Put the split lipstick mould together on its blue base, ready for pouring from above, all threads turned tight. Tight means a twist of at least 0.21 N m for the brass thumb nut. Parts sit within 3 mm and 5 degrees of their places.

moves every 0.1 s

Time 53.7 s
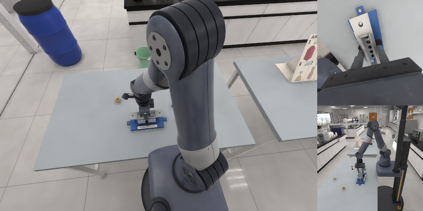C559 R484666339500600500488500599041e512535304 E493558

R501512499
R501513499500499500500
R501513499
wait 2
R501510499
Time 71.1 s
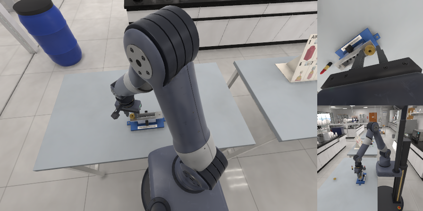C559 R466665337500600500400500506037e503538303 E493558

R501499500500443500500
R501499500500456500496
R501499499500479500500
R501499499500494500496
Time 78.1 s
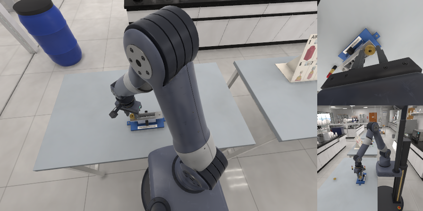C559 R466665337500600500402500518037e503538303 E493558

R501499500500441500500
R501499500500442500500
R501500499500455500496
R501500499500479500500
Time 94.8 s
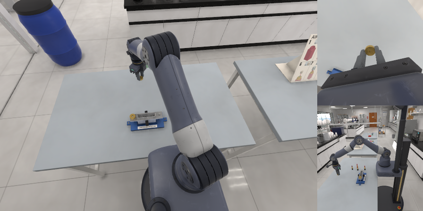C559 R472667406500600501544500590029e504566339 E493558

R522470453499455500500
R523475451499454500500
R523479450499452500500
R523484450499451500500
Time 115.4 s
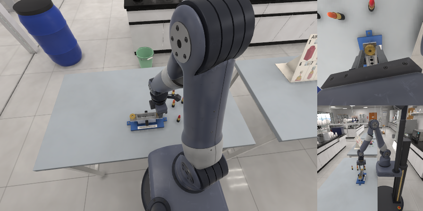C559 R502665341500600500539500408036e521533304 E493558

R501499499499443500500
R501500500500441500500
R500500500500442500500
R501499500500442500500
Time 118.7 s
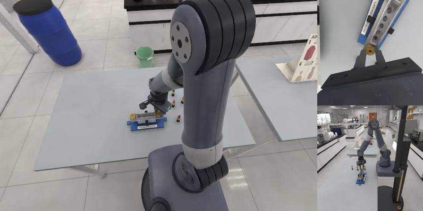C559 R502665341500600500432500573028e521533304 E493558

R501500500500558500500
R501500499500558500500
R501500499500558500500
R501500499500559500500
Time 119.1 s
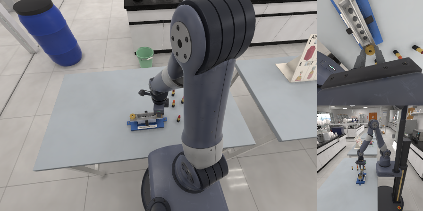C559 R502665341500600500513500599028e521533304 E493558

R501500499500558500500
R501500499500559500500
R501500499500558500500
R501500498500558500500
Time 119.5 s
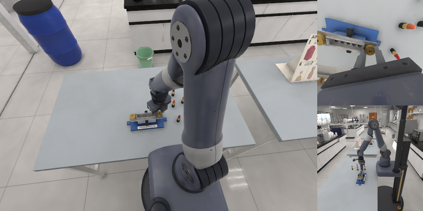C559 R502665342499600500585500552028e521533304 E493558

R501500498500557499500
R501500498500559499500
R501500498500558500500
R500500498500557500500
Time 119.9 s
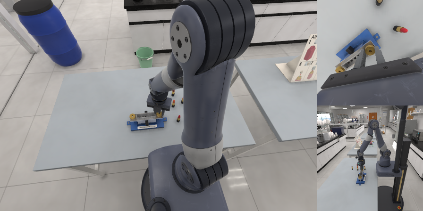C559 R502665342500600500594500467028e521533304 E493558

R500500498500559500500
R500500498500559501500
R500500498500558501500
R500500499500558500500
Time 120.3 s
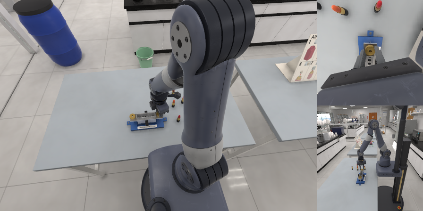C559 R502665341500600500534500406028e521533304 E493558

R500500499500559500500
R500500499500559500500
R500500499501558500500
R500500499501559500500
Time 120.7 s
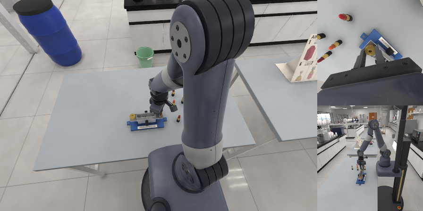C559 R502665341500600500448500415029e521533304 E493558

R500500499500544500500
R500499499500521500500
hold
hold
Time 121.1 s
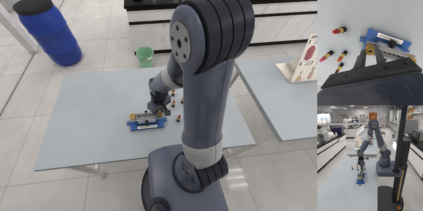C559 R502665341500600500425500434028e521533304 E493558

R500499499500499501510
R500499499500499501508
R500499500500500500500
R500500500
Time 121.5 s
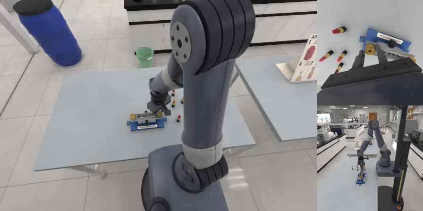C559 R502665341500600500425500434036e521533304 E493558

R501500500500496500500
R501500500500478500500
R501500500500459500500
R500500499500450500500
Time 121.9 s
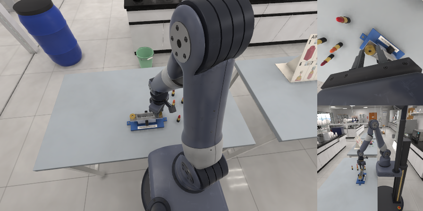C559 R502666341500600500459500409036e521533304 E493558

R501499499500448500500
R501499500500449500500
R501500500499449500500
R500500500499449500500
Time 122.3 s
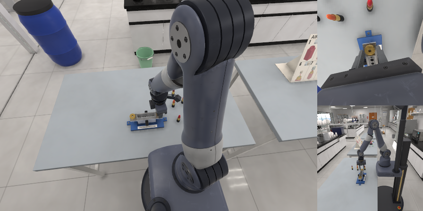C559 R502666341501600500535500406036e521533304 E493558

R501500500500449501500
R501500500500448501500
R501500499500448500500
R500500499500449500500
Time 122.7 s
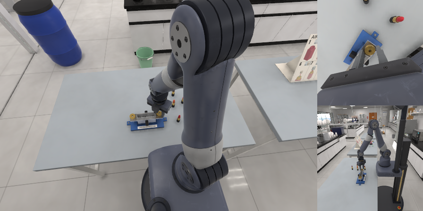C559 R502666341500600500591500459036e521533304 E493558

R500499499500449500500
R501499500500448500500
R501500500499449500500
R501500500499449500500
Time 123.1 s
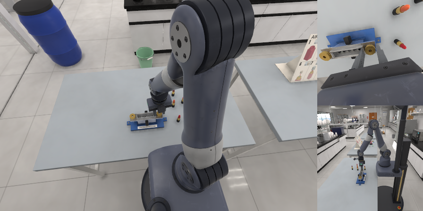C559 R502666341500600500594500535036e521533304 E493558

R501500500500452500463
R501500500500470500500
R500499499500490500500
hold
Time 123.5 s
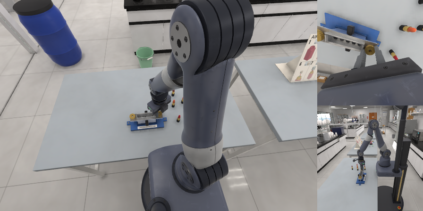C559 R502666341500600500575500567028e521533304 E493558

R500499499500504500500
R500499499500523500500
R500499499501543500500
R500500499501553500500
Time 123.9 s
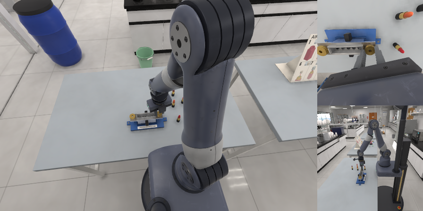C559 R502666341500600500596500529028e521533304 E493558

R500500499500555500500
R500499499500554500500
R500499499500554500500
R501499499500553500500
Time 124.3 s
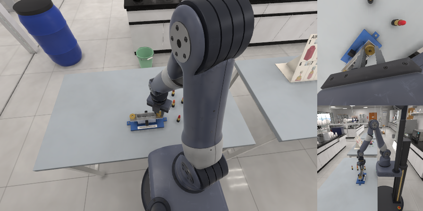C559 R502666341500600500587500450028e521533304 E493558

R501499499500554500500
R501499499500553500500
R501499499500554500500
R501499499500554500500
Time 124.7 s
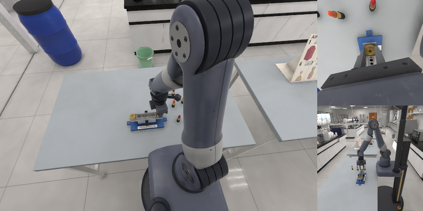C559 R502666341500600500524500403028e521533304 E493558

R501499499500549500500
R501499499500532500500
hold
hold
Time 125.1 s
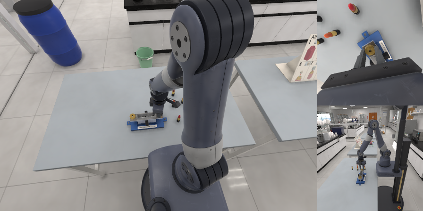C559 R502666341500600500487500401028e521533304 E493558

hold
R501499499500501500514
hold
hold
hold
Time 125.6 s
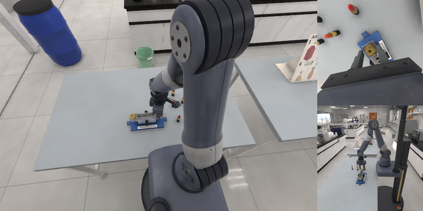C559 R502666341500600500486500401042e521533304 E493558

hold
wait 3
R500499500501498500500
R500498500500495500500
R500495499500489500500
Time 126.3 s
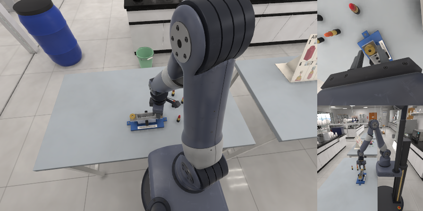C559 R502665341500600500489500401042e521533304 E493558

R498494499500483500500
R492494498500475500500
R486495498500467500500
R478496498500460500500
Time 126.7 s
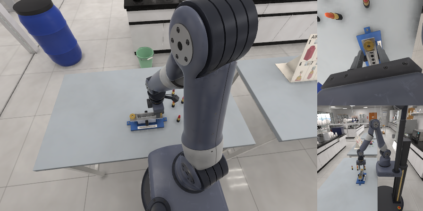C559 R498663341500600500527500404042e520532302 E493558

R472498497500454500500
R469500496500451500500
R467500496500450500500
R466499496499448500500
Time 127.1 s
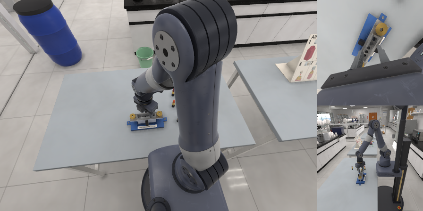C559 R484663339500600501585500447042e514534301 E493558

R467499496499448500500
R470500496500451501500
R473501497500454501500
R479503498499460500500
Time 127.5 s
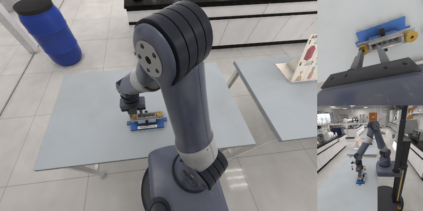C559 R470663337500600501598500520042e507536302 E493558

R486504498499466500500
R494505499500474501500
R499505500500482501500
R501504499500488500500
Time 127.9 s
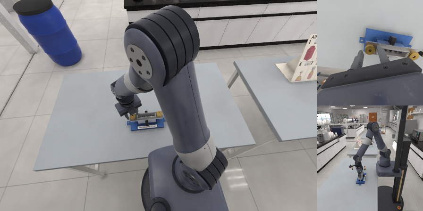C559 R466665337500600500582500558042e503538303 E493558

R501502499500493500460
R501500499500496500460
R501500500500499500460
hold
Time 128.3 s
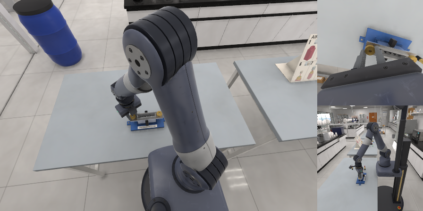C559 R466666337500600500577500564029e503538303 E493558

hold
hold
R500500500500524500500
R500500500500547500500
R500500500501556501500
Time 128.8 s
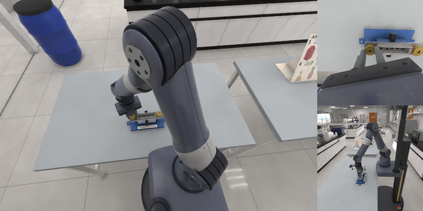C559 R466666337500600499594500534028e503538303 E493558

R500500500501557500500
R501500500501556500500
R501500500501556500500
R501500500500557500500
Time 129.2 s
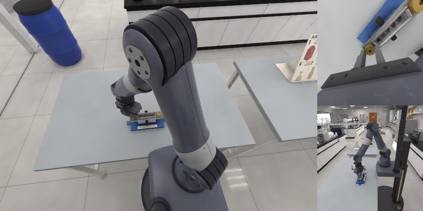C559 R466666337500600500587500451028e503538303 E493558

R500500500500556501500
R500500500501556500500
R501500500501553500500
R501500500500532500500
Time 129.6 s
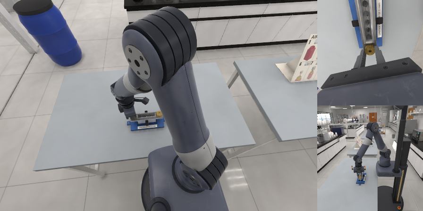C559 R466666337500600500523500403028e503538303 E493558

R501500500500511500500
R501499500500503500500
hold
R501499500500502501500
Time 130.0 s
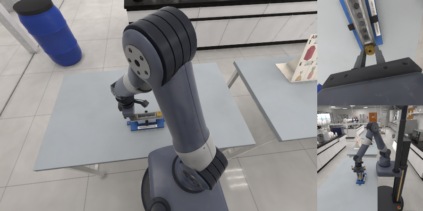C559 R466666337500600500513500401028e503538303 E493558

R501499500500507501500
R501499500500512500500
R501499500500510500500
hold
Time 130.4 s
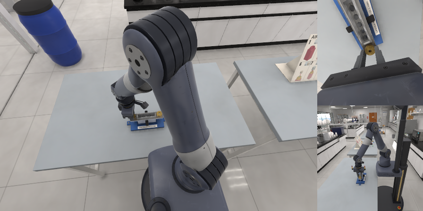C559 R466666337500600500502500400028e503538303 E493558

hold
R501499500500501500522
hold
hold
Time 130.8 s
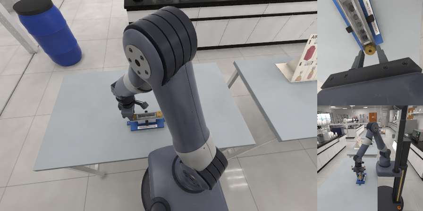C559 R466666337500600500501500400042e503538303 E493558

hold
hold
hold
R501496500
R501490500
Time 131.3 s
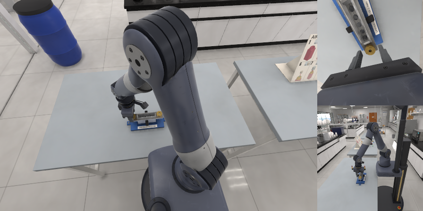C559 R466665337500600500501500400050e503538303 E493558

R501481499
R503473498
R508469493
R514468487
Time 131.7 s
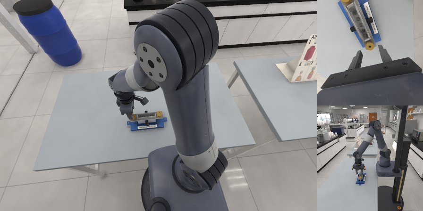C559 R467655335500600500501500400050e510533297 E493558

R522469479
R529472474
R530477473
R527482475
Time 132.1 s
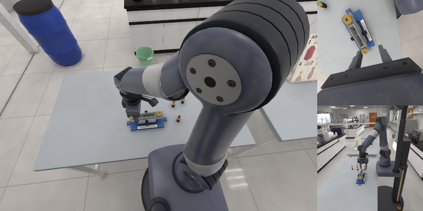C559 R479642325500600500501500400050e525527283 E493558

R520487482
R513492488
R506496495
hold
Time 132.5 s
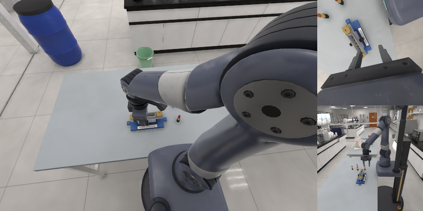C559 R485638320500600500501500400050e533526276 E493558

hold
hold
hold
hold
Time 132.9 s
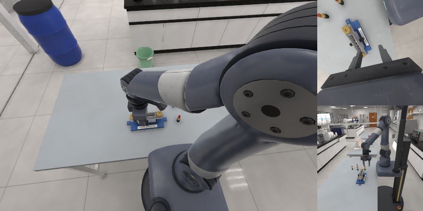C559 R485638320500600500501500400050e532526276 E493558

hold
hold
hold
hold
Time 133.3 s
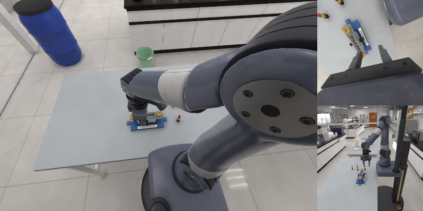C559 R484638320500600500501500400050e532526276 E493558

done
